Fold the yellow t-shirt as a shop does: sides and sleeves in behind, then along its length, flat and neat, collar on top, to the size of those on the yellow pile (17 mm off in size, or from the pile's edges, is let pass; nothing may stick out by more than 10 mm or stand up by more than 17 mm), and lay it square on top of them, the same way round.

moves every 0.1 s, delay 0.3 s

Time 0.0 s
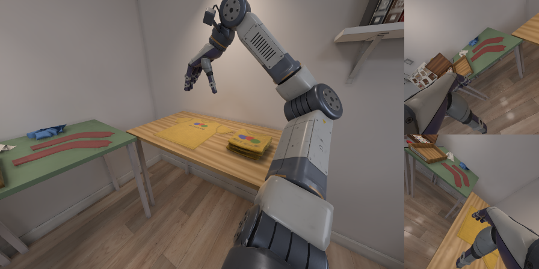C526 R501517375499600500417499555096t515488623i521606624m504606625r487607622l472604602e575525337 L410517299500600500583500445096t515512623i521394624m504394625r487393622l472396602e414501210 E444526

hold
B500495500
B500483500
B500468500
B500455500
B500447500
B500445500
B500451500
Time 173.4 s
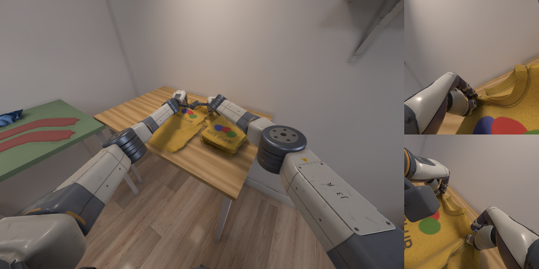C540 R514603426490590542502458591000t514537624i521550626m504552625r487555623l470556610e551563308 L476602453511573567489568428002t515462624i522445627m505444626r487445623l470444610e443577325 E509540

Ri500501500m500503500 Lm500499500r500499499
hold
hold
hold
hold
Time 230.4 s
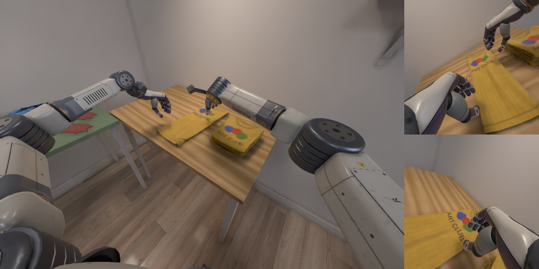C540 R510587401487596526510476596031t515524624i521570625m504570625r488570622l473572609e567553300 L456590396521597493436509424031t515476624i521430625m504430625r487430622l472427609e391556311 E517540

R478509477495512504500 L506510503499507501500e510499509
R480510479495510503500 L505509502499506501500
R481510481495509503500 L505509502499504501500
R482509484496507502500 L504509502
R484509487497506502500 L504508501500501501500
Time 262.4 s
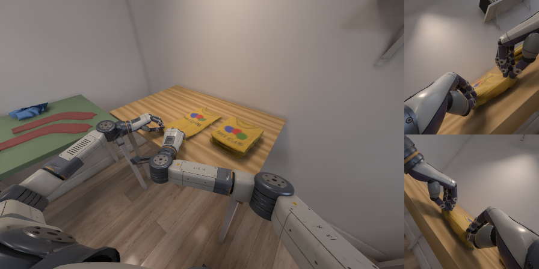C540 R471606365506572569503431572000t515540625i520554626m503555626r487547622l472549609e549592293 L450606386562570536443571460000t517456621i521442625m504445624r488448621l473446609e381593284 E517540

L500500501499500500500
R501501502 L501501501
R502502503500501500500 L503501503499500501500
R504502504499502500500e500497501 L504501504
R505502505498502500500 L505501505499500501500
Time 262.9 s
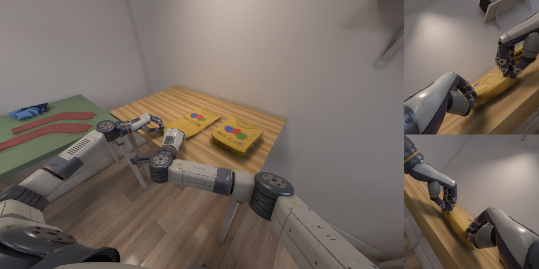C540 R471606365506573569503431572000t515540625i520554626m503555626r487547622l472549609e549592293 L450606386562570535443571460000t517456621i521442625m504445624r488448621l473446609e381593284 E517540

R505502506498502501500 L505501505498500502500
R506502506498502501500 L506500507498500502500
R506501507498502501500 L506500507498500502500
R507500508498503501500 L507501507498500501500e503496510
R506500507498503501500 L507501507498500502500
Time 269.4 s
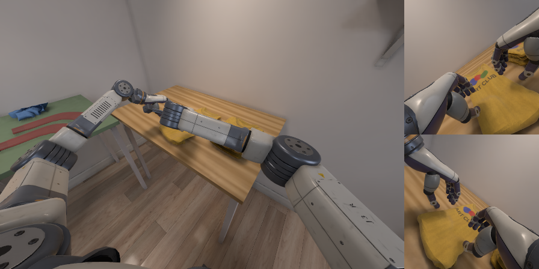C540 R482593375493595531527472592035t515522624i521571625m504572625r487572621l473574609e553565300 L460593397532594505424529441034t515478624i521429625m504429625r488428622l473426610e394577310 E517540

R503501501500501500500 L503500501 B500500502
R506500501 L507500501500501500500 B500500504
R509500501500502500500 L510500502500502500500 B500500508
R512500501500502500500 L514500503500502500500 B500500511
R515500501500503500500 L518500504500503500500 B500500514
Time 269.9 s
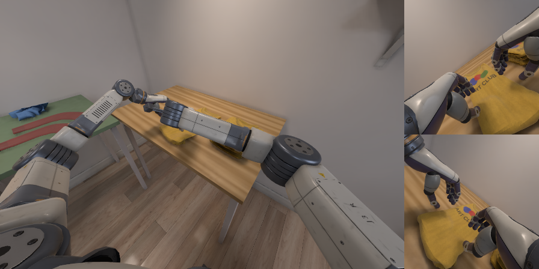C540 R482593376493595531527472592035t515522624i521571625m504572625r487572621l473574609e553565300 L461593397532595505424529441034t515478624i521429625m504429625r488428622l473426610e394577311 E517540

R519500501500504500500 L521500504500503500500 B500500516
R521500501500504500500 L524500504500504500500 B500500518
R523500501500504500500 L526500504500504500500e516499512 B500500520
R524500501500504500500e518499499 L528500504500504500500e517498512 B500500521
R525500501500504500500e518498499 L529499503500504500500 B500500522
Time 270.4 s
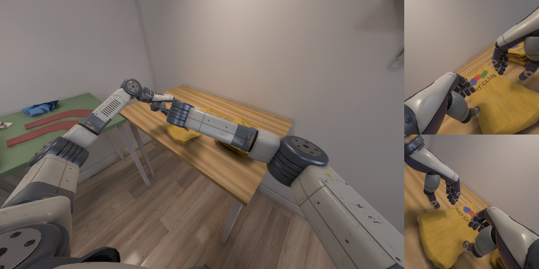C540 R489593376495595531532472591035t515522624i521571625m504572625r487572621l473574609e558565300 L469593399532595504422529445034t515478624i521429625m504429625r488428622l473426610e400578315 E517540

R526500500500505500500 L530500503500505500500 B500500522
R526500499500505500500 L530501503500505500500 B500500522
R525500499500504500500 L529500502500505500500 B500500522
R523500499500504500500 L527500501500504500500 B500500521
R522500498500504500500 L525500501500503500500 B500500519
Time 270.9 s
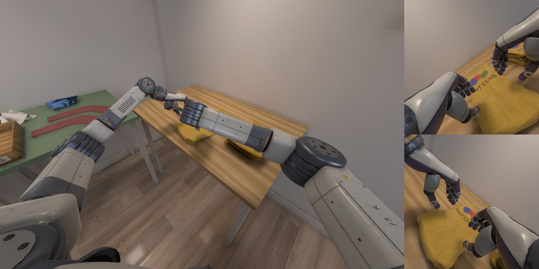C540 R502593376497595532539472588035t515522624i521571625m504572625r487572621l473574609e568566300 L484593400532595501418529451034t515478624i521429625m504429625r488428622l473426610e410577322 E517540

R520500498500504500500 L523499501500503500500 B500500517
R517500499500503500500e511498498 L520500501500503500500 B500500515
R514500499500503500500e510497498 L517501500500503500500 B500500513
R510500499 L511500500501502500500 B500500510
R506500499 L508499500 B500500506
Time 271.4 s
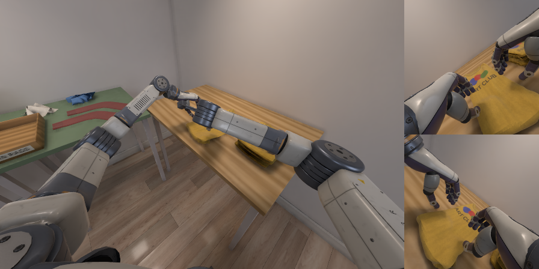C540 R515593376499595532545472585035t515522624i521571625m504572625r487572621l473574609e576567298 L498593401532595498414529457034t515478624i521429625m504429625r488428622l473426610e421577327 E517540

R504500499 L504499500500501500500 B500500503
hold
hold
L500501500
hold
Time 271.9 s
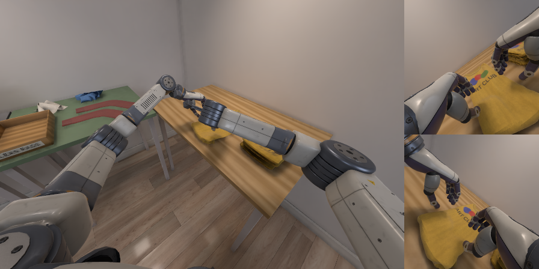C540 R520592375500595532547472583035t515522624i521571625m504572625r487572621l473574609e580566297 L504592401532595498413529461034t515478624i521429625m504429625r488428622l473426610e425577328 E517540

hold
Rt500499500i500502500m500501500r500502500l500502500 Lt500501500i500499500m500499500r500499500l500499500
R502500503499501501500 L503500501499500501500t500502500i500498500m500498500r500498500l500498500
R503500505498502502500 L506500502498501502500
R505501508497503503500t500499500 L508501503497501503500
R506503509497503504500 L509502504496501504500
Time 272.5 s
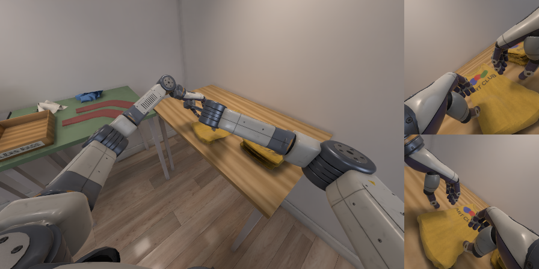C540 R520592375500595532547472583035t515522624i521571625m504572625r487573621l473574609e580566297 L504593401532595498413529461035t515478624i521428625m504429625r488428622l473426610e426577328 E517540

R507504510496503505500 L511503505496502505500
R508505510496504505500 L512505505496502505500
R508506510496504505500 L511506505496501505500
R507507509496504504500 L510507505496501505500
R506508508497504504500 L509508505496501505500
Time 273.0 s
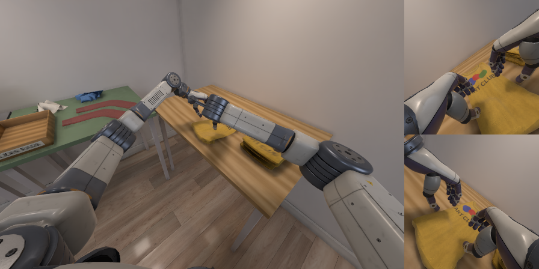C540 R522594379496596527553479582037t515521624i521573625m504573625r487574621l473575609e579567297 L508594402527596491410521461038t515480624i521427625m504427625r488426622l473424610e434573331 E517540

R506509507497504504500 L509508504497500505500
R507510506497503504500 L508510504498500504500
R506511505498503504500 L506511504498500504500
R505512504498503503500 L505512503498500503500
R505513503498503502500 L504512503499500503500
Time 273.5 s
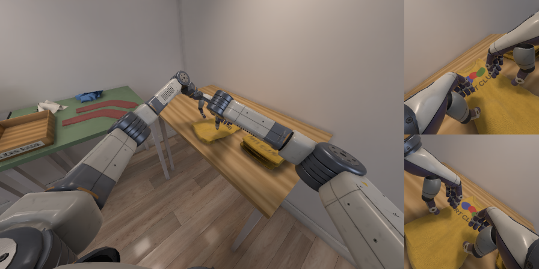C540 R526597383489597521560490579037t515521624i521573625m504573625r487574621l473575609e577569298 L513597404518597484408510462038t515480624i521427625m504427625r488426622l473424610e446568334 E517540

R503511501499502502500 L503511502499500502500
R502509501 L502508501
L501505501500500501500
R501502500
L500500500
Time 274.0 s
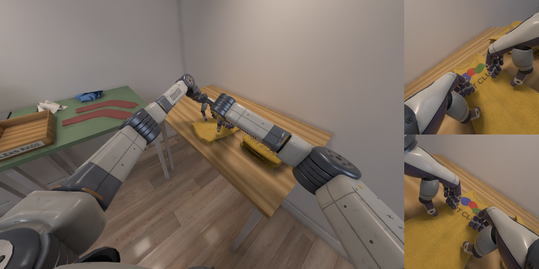C540 R528604385485597518564496576037t515521624i521573625m504573625r487574621l473575609e576572297 L515604406512597481408504462038t515480624i521427625m504427625r488426622l473424610e455566334 E517540

hold
hold
L500501500
R500502500 L500503500
R500505500499500501500 L500505500
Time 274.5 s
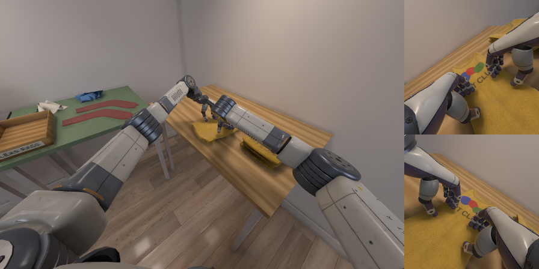C540 R528605385485597518565496576037t515521624i521573625m504573625r487574621l473575609e577573297 L515605406512597481408503462038t515480624i521427625m504427625r488426622l473424610e456565334 E517540

R500506500 L500506500
R500506500e501499500 L500506500
R500505500 L500505500
R500505500 L500505500
R499506500 L500506500
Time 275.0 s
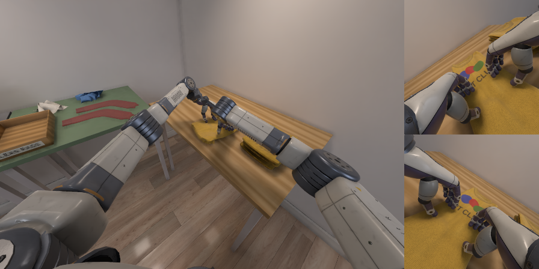C540 R528607385484597517565497576037t515521624i521573625m504573625r487574621l473575609e577573297 L515607406512597481408503462038t515480624i521427625m504427625r488426622l473424610e456566334 E517540

R500506500 L500506501
R500506500 L500506501
R500507500 L500507500
R500500500 L500500500
Rm500500501
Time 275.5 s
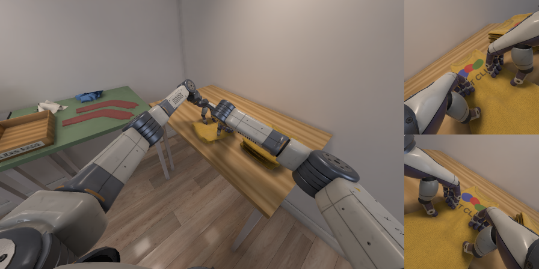C540 R528610385484597517565497576037t515520624i521573625m504573625r487574621l473575609e577574297 L515610406512597481408504462038t516480624i521427625m504427625r488426622l473424610e457568334 E517540

hold
Rm500501501 Lt499499500
hold
R500501501
Lt500500501
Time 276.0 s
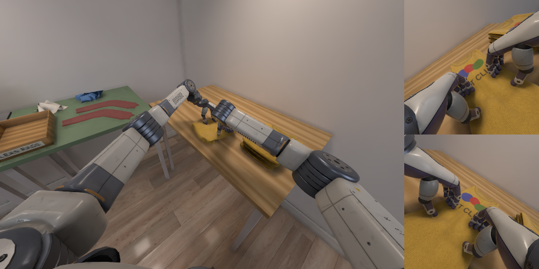C540 R528609385484597517565497576037t515520624i521573625m504573625r487574621l473575609e577574297 L515609406512597481408503462038t515480624i521427625m504427625r488426622l473424610e457568334 E517540

L500501500
R500502501m499501500 L500502500
L500503500
R500503501 L500503500
Rm500501501 L500504500t500500499
hold
Rr501500501
R500503501 Lr500500499
Rm500502501
hold
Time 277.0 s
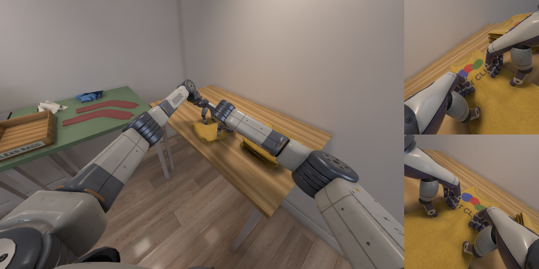C540 R528610385484597518565497576037t515520624i521573625m504573625r487574621l473575609e577575297 L515610406512597481408503462038t515479624i521427625m504427625r488426622l473424610e457568334 E517540

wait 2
Lr500500501
Lt501500501
Rr499500500 Lm501499500r500500501
Rr499500499
Rt500503500i500498500m500498500r500496499l500496500 Lt500496500i500504500m500503500r500504500l500502500
R500504501t500505500i500496500m500495500r500495500l500494500 L501504500t500494500i500505500m500505500r500506500l500503500
Li500505500
Rt500504500i500496500m500495500r500496500l500495500 Lt500494500i500505500m500505500r500506500l500503500
R499504500t500504500i500496500m500496500r500495500l500495500 L500505501t500494500i500505500m500505500r500506500l500504500
Rt500504500m500496500r500495500l500495500 Lt500494500i500505500m500505500r500506500
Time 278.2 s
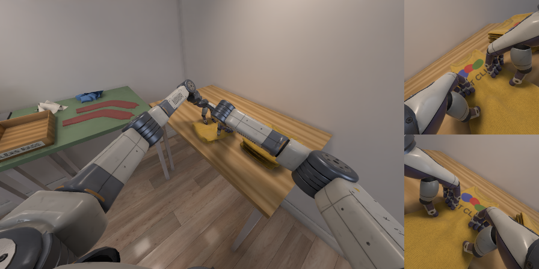C540 R528610386484597518565496576033t515523624i521571625m504571625r487571621l473572609e577575297 L515610406512597481408503462033t515477625i521430625m504429625r488429622l473426610e457568334 E517540

Rt500505500i500496500m500496500r500495500l500496500 L500504501499499500500t499494499i500506500m500505500r500506500l500505499
Rt500505500m500496501r500495500l500496500 Lt499494499i500506500m500505500r500506500l500505499
Rt500505500i500496501m500496501r500495500l500496500 L500505501t499494500i500506500m500505500r500506500l500505500
Rt500505500i500496501m500496501r500495500l500496500 Lt500496500i500506500m500505500r500506499l500505500
Rt499505500i500495500m500495500r500495500l500496500 L499505500t500495500i500506500m500505500r500506500l500505500
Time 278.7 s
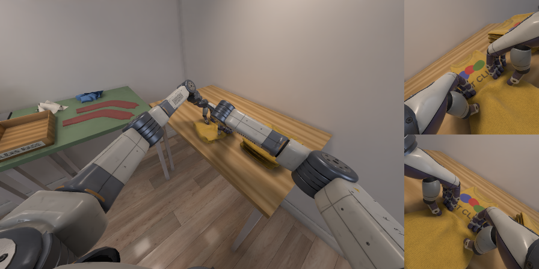C540 R528610386484597518565496576022t515528625i521565625m504565625r487564621l473564609e577575297 L516610406512597481408504461018t516470625i521437626m504436625r488437622l472431609e457568334 E517540

R500505501t499505499i500493499m500495500r500495500l500496500 Lt500493499i500507499m500505500r500506500l500505500
Rt500506499i500493499m500495500r500495500l500496500 Li500508499m500505500r500505500l500505500
Rt500506500m500496501r500495500l500496500 Lt500492499i500507498m500505500r500506499l500505500
Ri500495500m500496500r500495500l500495500 Lt500497499i500507498m500506500r500506499l500505500
R499505500t500501500i500494500m500498500r500494500l500495500 Li500503499m500506499l500505500
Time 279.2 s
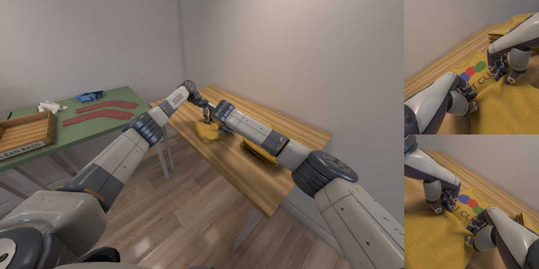C540 R528610386484597518564496576009t515534625i521558626m504558625r487557622l473558609e577575297 L516610406512597481408504461006t515465625i521445626m504444625r488445622l472439609e456568334 E517540

R499505500t500501499i500493499m500501500r500494500l500495500 Lt500495498m500502499r500503500l500506500
Ri500492498m500501500 Lt500486496i499505498m500502498l501505500
Rt500514496m500498499 Lt501478493i499509496m500504497
R499504500t501523493i499491496m500496498r501497498 Lt502472490i498513495m500506497
Rt502529490i498488495m500494498r501496498
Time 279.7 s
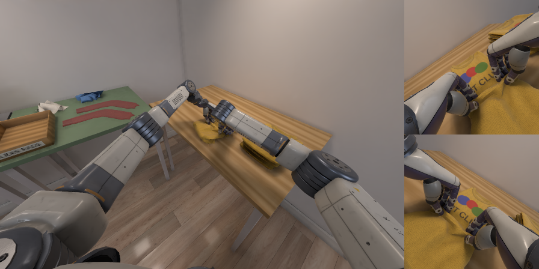C540 R528609386484597518564496576005t515534626i521553626m504555625r487550622l472551609e577574297 L516610406512597481408504461003t515466625i522448626m504448626r487452622l472448609e456568334 E517540

Ri498487494
R500504501r500498499
Rt502525490 Li500514494m501507497
R500505501i498484494
Rt502525490
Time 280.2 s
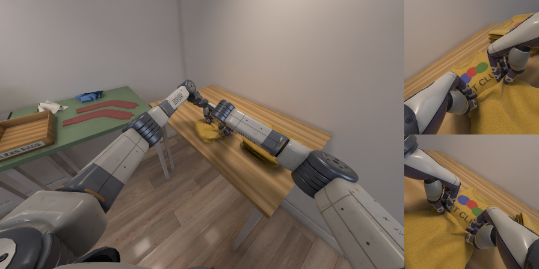C540 R528609386484597518564497576001t516538625i521554627m504555625r488547621l472549609e577574297 L516610406512597481408504461001t515463625i520448626m504447626r487452622l473451609e456568334 E517540

hold
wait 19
R500501500 L498502500
R499497500 L497498500
R498492499m501493497 L496493499
R496488498 L496488497
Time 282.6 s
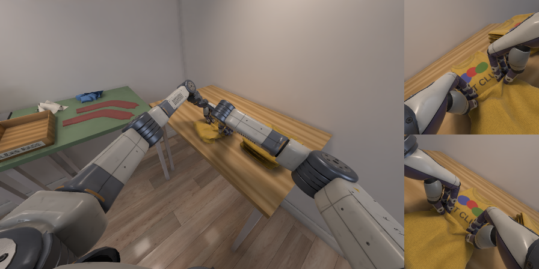C540 R528609386484597518564497576001t515538625i520554627m504554625r487546621l472549609e577575297 L516610406512597481408504461000t515463625i523449626m505447626r487453622l473451609e456568334 E517540

R495486497 L495486496
R494486496 L494486496t502475490
R493487496501500499500e499487503 L493487496501501499500
R492488496501500498500e500480503 L492488496501500498500
R492488495501500497500e498482503 L492489495501500497500
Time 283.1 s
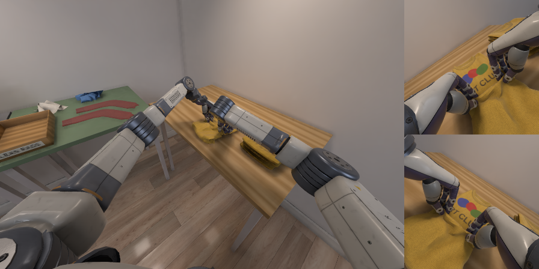C540 R527605384484597517565497576001t515538625i520554627m505554625r487546621l472549609e576572297 L514605405512597480408503461000t516462625i523448626m505447626r487453622l473451609e452568334 E517540

R491489494501500497500e497486502 L492489494501500497500
R491492494502500498500e496488503 L491491495502500497500
R492493495502500498500e497488502 L492493495502500497500
R494495496501500497500e497490501 L493495496501500497500
R495497497501500498500e496491502 L495497496501500498500
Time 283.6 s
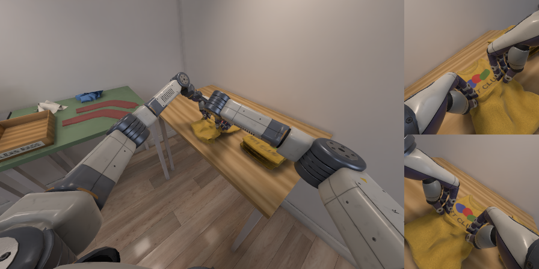C540 R523598382488597519564493576001t515538625i520554627m505554625r487546621l472549609e575565299 L510599402515597482408507461000t516462625i523448626m505447626r487453622l473451609e443570333 E517540

R497499498 L497499498
hold
hold
hold
hold
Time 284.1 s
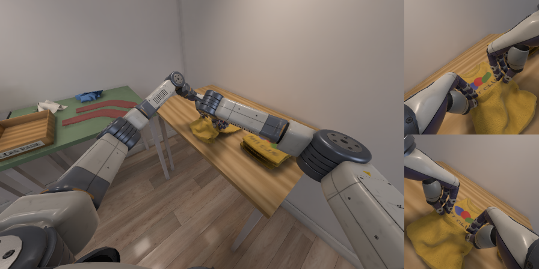C540 R520596380491597522564489576001t515538625i520554627m505554625r487546621l472549609e574560299 L507596400519597485409512461000t516462625i523448626m505447626r487453622l473451609e437572332 E517540

hold
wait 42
R498497499501500499500 L498497498500500499500
R496493498e497489501 L497494497e496501499
R493491496501500498500m500493497e496484501 L494491496501500498500e489498498
R492489495501500498500e495485501 L493489495502501498500e487498497
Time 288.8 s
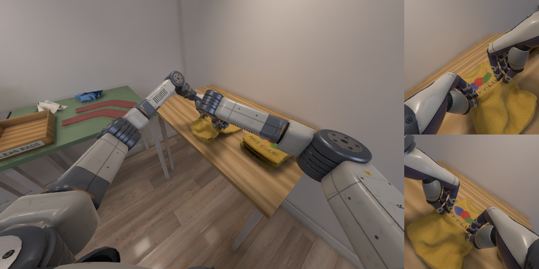C540 R520596380491597522564489576001t515538625i520554627m505554625r487546621l472549609e574560299 L507596400519597485409512461000t516462625i523448626m505447626r487453622l473451609e437572332 E517540

R491490494501500497500e493490501 L491489494502500498500
R490489493502500497500e493492501 L491489494501500497500
R488491493502500497500e491492501 L489491493501500496500
R487491492502500497500e491494501 L488492492502500496500
R485493491502499496500e490496501 L486493491503500496500
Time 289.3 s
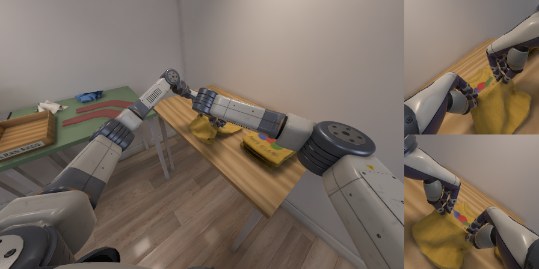C540 R516591378495597524564484576001t515538625i520554627m504554626r487546621l472549609e572554300 L503591398522597487409516462000t516462625i523448626m505447626r487453622l473451609e431572331 E517540

R485494490503498495500e490495501 L485493490503500496500
R484495490503498495500 L484495490503500495500
R483495490503498495500 L483496490503500495500
R483497490504498495500 L483497489503501495500
R483498489504497495500 L483498489503501495500
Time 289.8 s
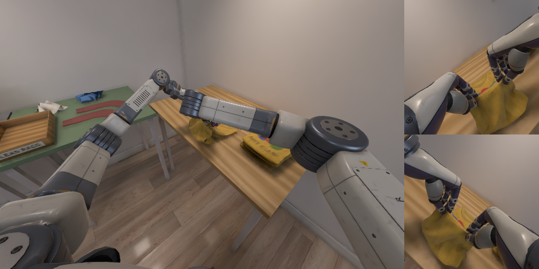C540 R509587373502596529561476576001t515538625i520554627m504554626r487546621l472549609e567551300 L497587394529595492410524463000t516462625i523448626m505447626r487453622l473451609e421576327 E517540

R485499489503497495500 L484499490503500494500
R485501490503497495500t502525490 L485501491503500494500
R485502491504497495500 L485502491503500495500
R486502492504497496500 L486502491502500495500
R487502492503498496500 L486503491502500495500
